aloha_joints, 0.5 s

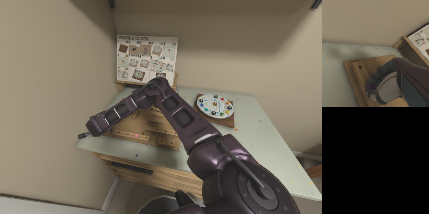R joints 91 14 -115 93 47 -75 110, 562 -4 34, 7 -2 -100, 96 -28 8, 10, tips 13 26 104, 21 48 106, 5 49 105, -8 33 49, -18 33 45. Torso joints 608. Base. Head -34 44. Camera 120 -47 533, 60 -40 -69, -56 -83 0
[1.589, 0.246, -2.000, 1.621, 0.815, -1.309, 1.916, 0.13, 0.013, 0.026, 0.104, 0.021, 0.048, 0.106, 0.005, 0.049, 0.105, -0.008, 0.033, 0.049, -0.018, 0.033, 0.045, 0.608, 0.000, 0.000, 0.000, -0.591, 0.760]

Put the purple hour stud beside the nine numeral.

[1.722, 0.246, -2.087, 1.674, 0.914, -1.259, 1.955, 0.00, 0.014, 0.036, 0.102, 0.019, 0.041, 0.103, 0.005, 0.044, 0.103, -0.009, 0.034, 0.048, -0.018, 0.034, 0.043, 0.606, 0.000, 0.000, 0.000, -0.591, 0.760]
